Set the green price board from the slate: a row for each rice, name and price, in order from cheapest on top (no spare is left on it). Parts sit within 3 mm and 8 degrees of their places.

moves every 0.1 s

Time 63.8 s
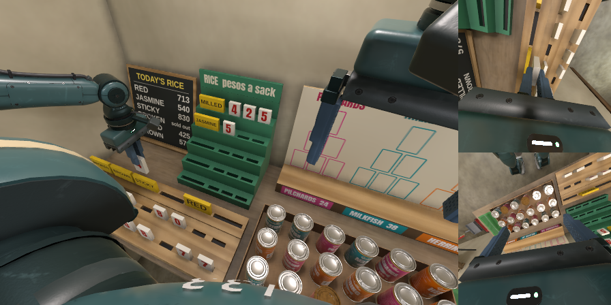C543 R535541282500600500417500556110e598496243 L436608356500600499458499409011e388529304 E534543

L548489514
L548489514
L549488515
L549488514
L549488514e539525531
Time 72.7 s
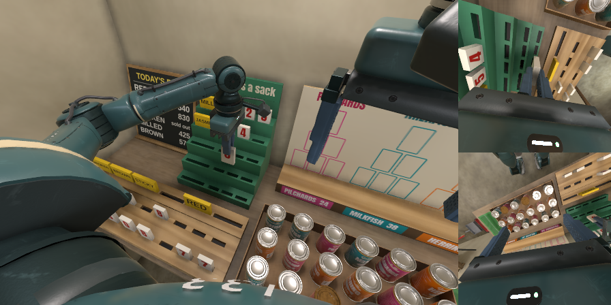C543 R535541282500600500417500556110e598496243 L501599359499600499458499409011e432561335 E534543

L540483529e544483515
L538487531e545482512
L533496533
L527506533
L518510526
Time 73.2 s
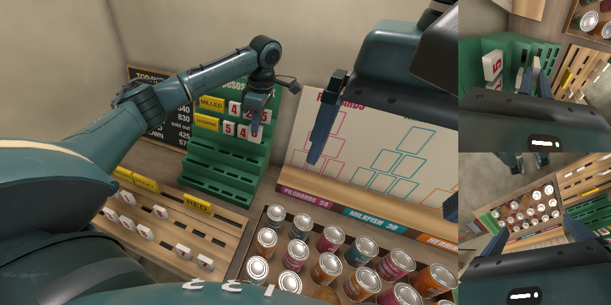C543 R535541282500600500417500556110e598496243 L521595376499600499458499409011e456555340 E534543

L510509518
L503506509
hold
hold
hold
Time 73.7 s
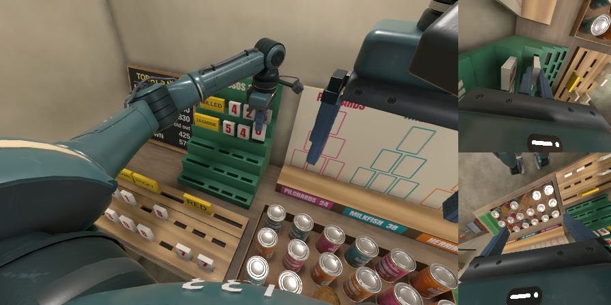C543 R535541282500600500417500556110e598497243 L523598381500600500458500409011e461554340 E534543

L500503500
L501506500
L501508500
L500509499
L500510500
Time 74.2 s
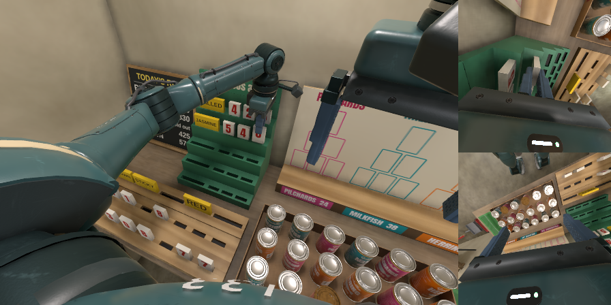C543 R535541282500600500417500556110e598497243 L523601380500600500458500409011e461556340 E534543

L500510500
L500507500
hold
hold
L500500500500500500511
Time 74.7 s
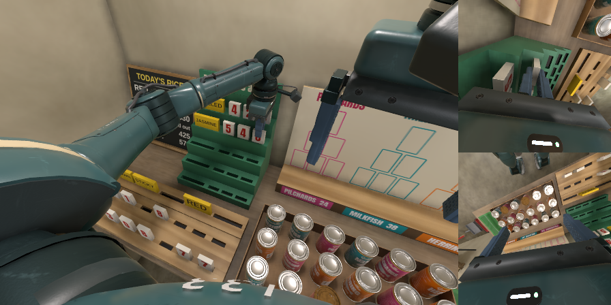C543 R535541282500600500417500556110e598497243 L523604380500600500458500409011e461557340 E534543

hold
hold
hold
L500499500
L500492500
L498484500500500500506
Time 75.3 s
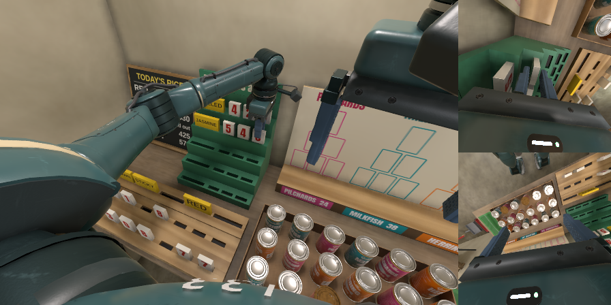C543 R535541282500600500417500556110e598497243 L523603380500600500458500409022e461556340 E534543

L490474500
L479469499
L464480498e464493501
L451497497e450499497
L446509498
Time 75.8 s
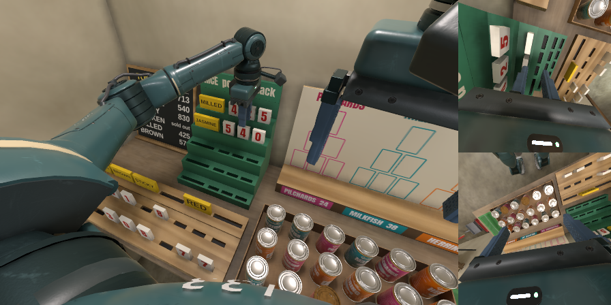C543 R535541282500600500417500556110e598497243 L508592380500600500458500409028e446553340 E534543

L447515498
L448518498
L449518499
L449518499
L449518498
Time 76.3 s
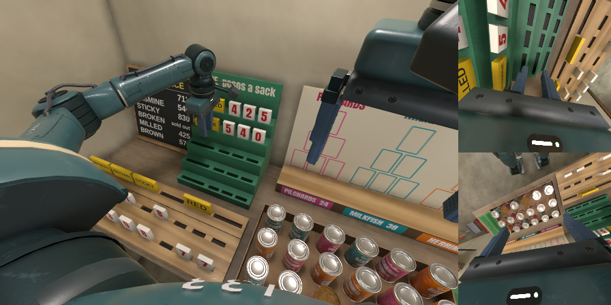C543 R535541282500600500417500556110e598497243 L479602379500600500458500409028e421554332 E534543

L448518498
L449518498
L449518499
L448518499
L449517499
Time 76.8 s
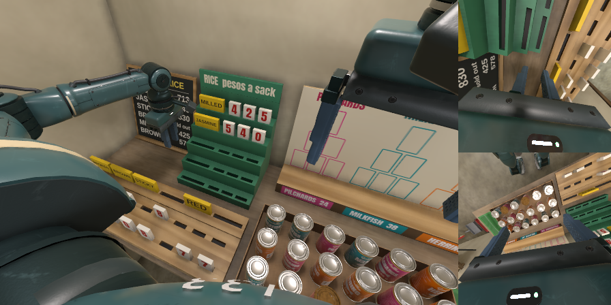C543 R535541282500600500417500556110e598497243 L450612378500600499458500409028e402549321 E534543

L449518499
L448518498
L448518498
L449518499
L451519498
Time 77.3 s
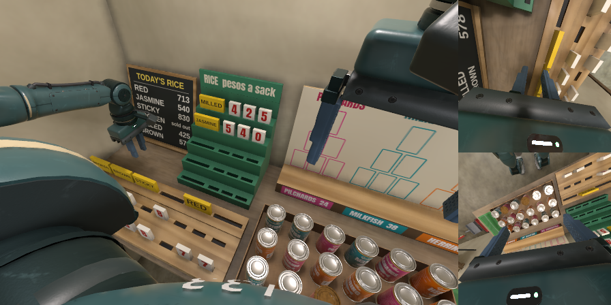C543 R535541282500600500417500556110e598497243 L421622377500600499458499409028e394541312 E534543

L454522496
L460525494
L475522494
L488517494
L496509496
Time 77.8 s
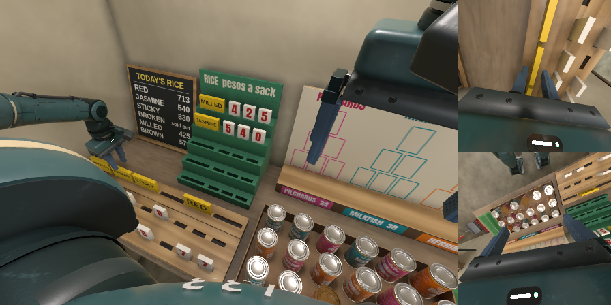C543 R535541282500600500417500556110e598497243 L404633374500600499458499409028e392539311 E534543

hold
hold
hold
L501507501
L501514501
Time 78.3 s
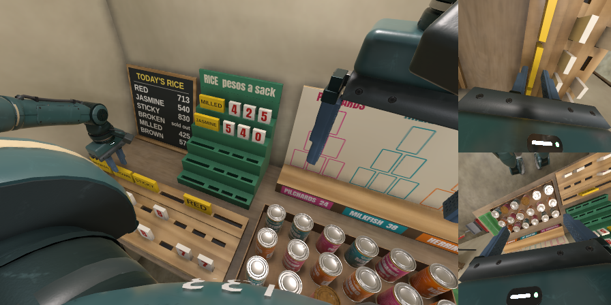C543 R535541282500600500417500556110e598496243 L403636374500600499458499409028e393540311 E534543

L500517501
L500515501
L500508500
hold
L500500500
L500500500500500500479
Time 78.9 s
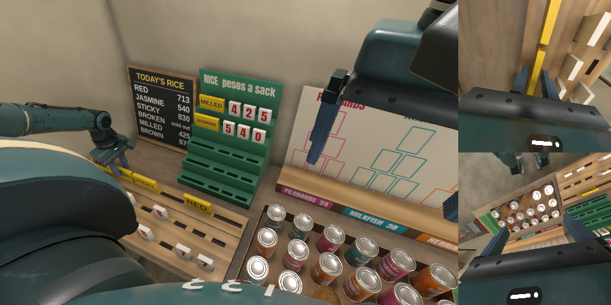C543 R535541282500600500417500556110e598496243 L403641374500600499458499409028e394544313 E534543

hold
hold
hold
hold
hold
L500499500
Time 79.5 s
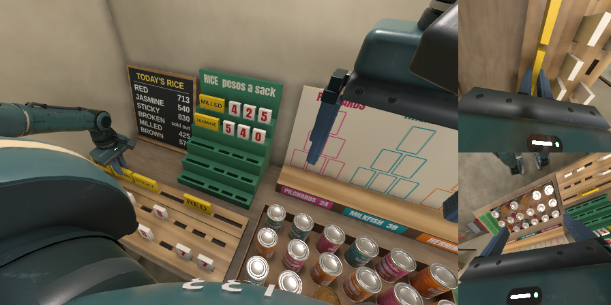C543 R535541282500600500417500556110e598496243 L403641374500600499458499409011e394544313 E534543

L500494500
L500486500
L501477502
L503469504
L509462510
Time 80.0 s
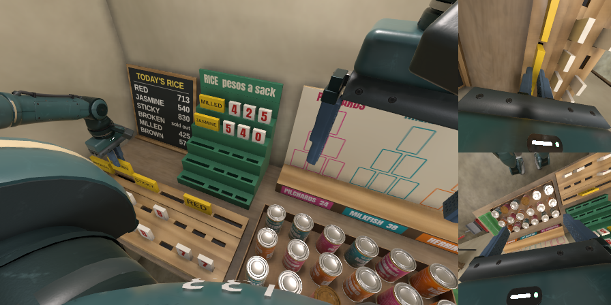C543 R535541282500600500417500556110e598496243 L405629376500600499458499409011e392539311 E534543

L515458516
L529465514
L543475508
L550482504
L552486501
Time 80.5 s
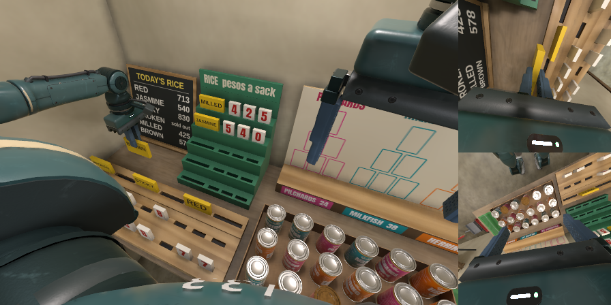C543 R535541282500600500417500556110e598496243 L422614381499600499458499409011e395542314 E534543

L553488500
L552489500e516512516
L553489500
L554488501
L553490501
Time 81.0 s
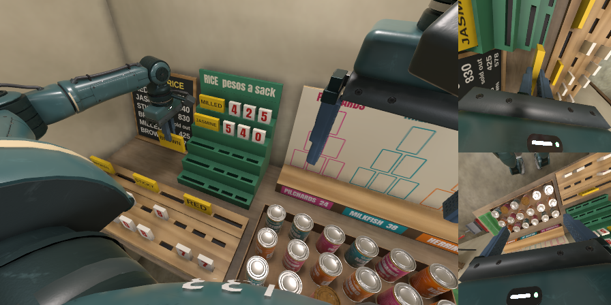C543 R535541282500600500417500556110e598496243 L455607381500600499458499409011e405550323 E534543

L551492504
L545500513
L538508522
L524511520
L512509515
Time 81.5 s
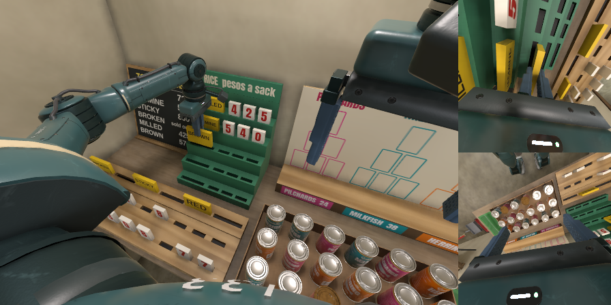C543 R535541282500600500417500556110e598496243 L475609389499600499458499409011e424557333 E534543

L504505508
hold
hold
hold
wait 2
L499503499
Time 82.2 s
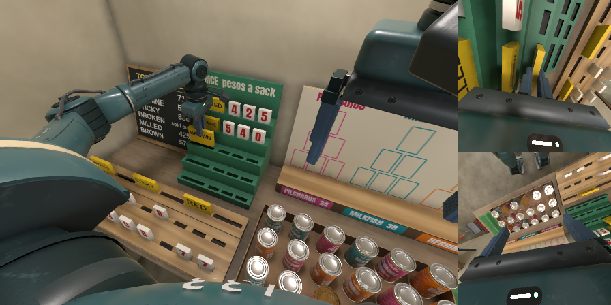C543 R535541282500600500417500556110e598497243 L476610390500600500458499409011e426558334 E534543

L499507499
L500508500
L501509500
L500510500
L500510500
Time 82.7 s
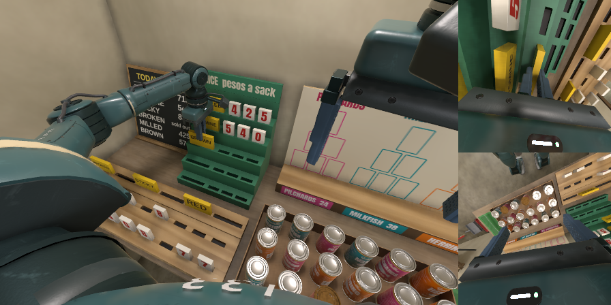C543 R535541282500600500417500556110e598497243 L475615390500600499458499409011e426559334 E534543

L500507500
L500502500501500500500
hold
hold
L500501500500500500511
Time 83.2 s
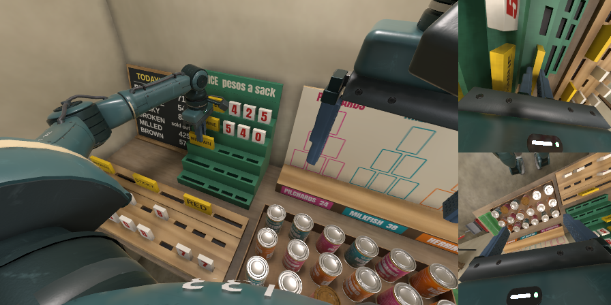C543 R535541282500600500417500556110e598497243 L475616390500600500458500409011e426560333 E534543

hold
hold
hold
L500498500
L500492500
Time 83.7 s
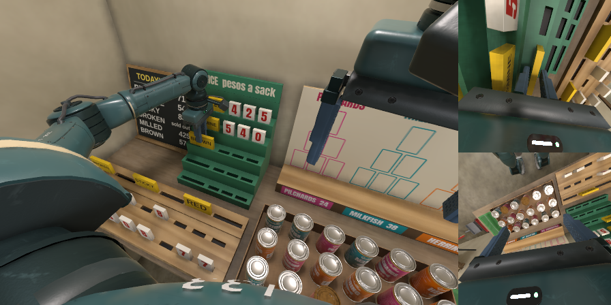C543 R535541282500600500417500556110e598497243 L475616390500600500458500409022e426560333 E534543

L499484500500500500506e497492501
L492474497e490488499
L483469492e481486495
L469480485e468486487
L458497480
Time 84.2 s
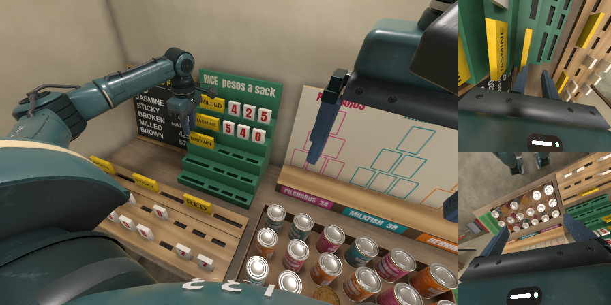C543 R535541282500600500417500556110e598497243 L467604387500600501458500409028e417554331 E534543

L454509479
L454515480
L455518481
L455519481
L454520480
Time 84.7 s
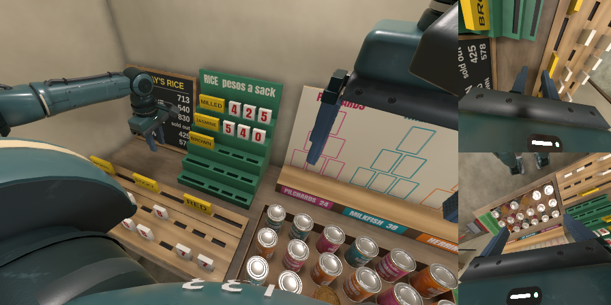C543 R535541282500600500417500556110e598497243 L439613374500600500458500409028e397544316 E534543

L455519480
L456519481
L456519481499500500500
L455520481
L455521481
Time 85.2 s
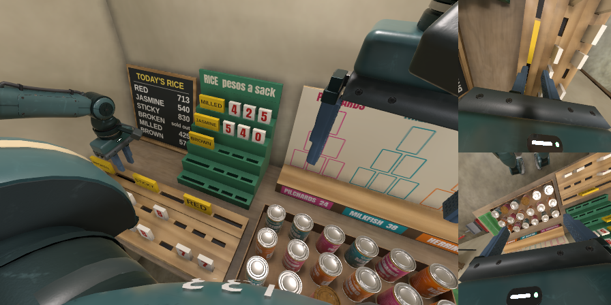C543 R535541282500600500417500556110e598497243 L414624363500600499458499409028e389531305 E534543

L461523481
L467525482
L478522486
L490516491
L497508496
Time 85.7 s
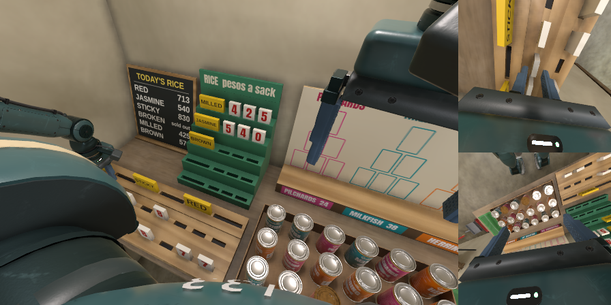C543 R535541282500600500417500556110e598497243 L401635356500600499458499409028e388528303 E534543

L500502499
hold
hold
L500507500
L500514500
L500517500
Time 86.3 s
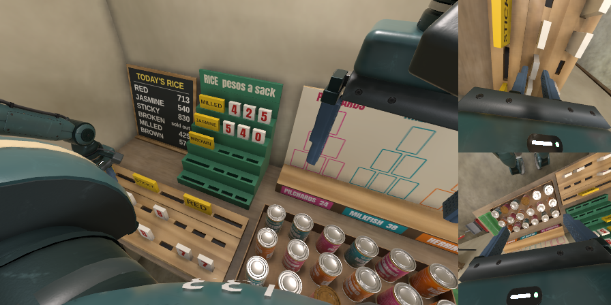C543 R535541282500600500417500556110e598497243 L401638356500600499458499409028e389530304 E534543

L500515500
L500508500
hold
hold
L500500500500500501478
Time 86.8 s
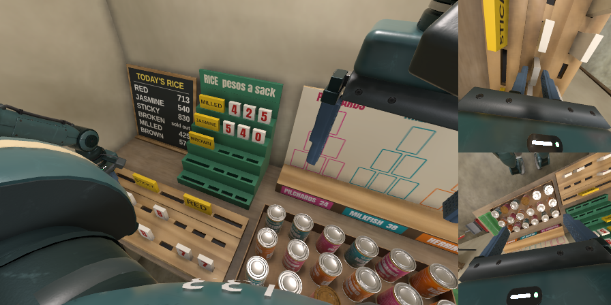C543 R535541282500600500417500556110e598497243 L402642356500600499458499409028e389532306 E534543

hold
hold
hold
hold
hold
L500499500
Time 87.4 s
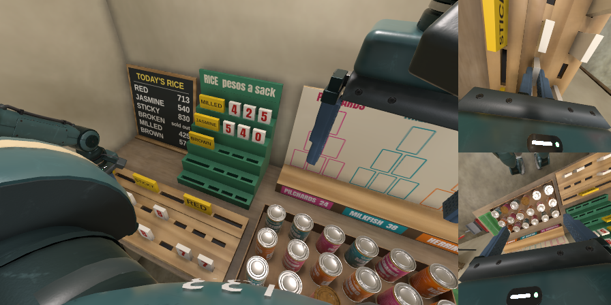C543 R535541282500600500417500556110e598497243 L402643355499600499458499409011e389532306 E534543

L500493500
L500486500
L500478501
L501470503e495487488
L506461508
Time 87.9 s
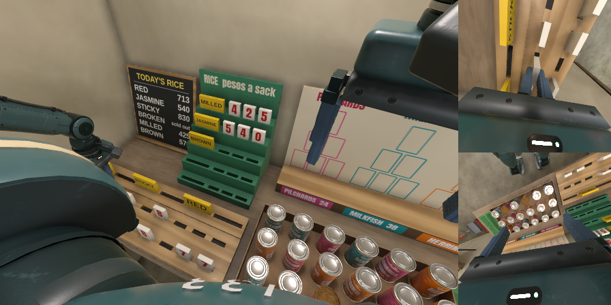C543 R535541282500600500417500556110e598496243 L402631357499600499458499409011e388527302 E534543

L513456512
L527462513
L541473511
L549484509
L552489508
